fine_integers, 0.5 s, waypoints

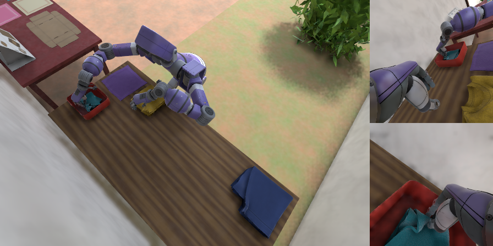R 690 -267 45, 8 0 -100, 100 0 8, 2, tips 7 31 124, 21 47 125, 1 50 127, -13 47 122. L 467 93 192, 15 -13 -98, -73 66 -20, 31, tips 15 -24 124, 21 -70 126, 4 -70 125, -12 -70 121. Base. Camera 774 669 1196, -37 -26 -89, -67 74 6
68983,-26663,4519,21820,21809,864,243,693,3121,12383,2102,4708,12458,139,5020,12722,-1287,4707,12211,46733,9324,19180,-12405,27848,-2806,3123,1513,-2360,12436,2098,-6977,12567,409,-6989,12534,-1210,-7011,12127,0,0,0

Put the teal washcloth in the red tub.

69458,-26644,4232,21760,21702,1003,0,1857,6634,10895,1843,2815,11391,538,3712,11951,-1272,4644,12182,46724,9309,19183,-12401,27852,-2810,3105,1509,-2371,12436,2094,-6972,12568,401,-6970,12586,-1241,-6955,12202,-4,-1,0
